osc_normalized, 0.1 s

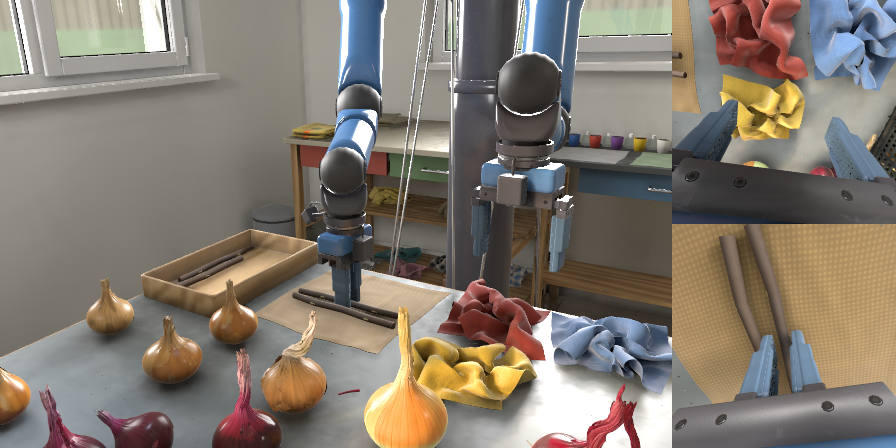R 523 39 18, 0 0 -100, -100 -1 0, 18. L 531 333 162, 0 0 -100, 0 100 0, 94. Base. Camera 1262 589 452, -75 -58 -31, -60 80 -3

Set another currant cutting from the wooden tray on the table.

[0.001, -0.006, 0.062, 0.000, 0.000, 0.000, 0.62, 0.000, 0.000, 0.000, 0.000, 0.000, 0.000, -1.00, 0.000, 0.000, 0.000]
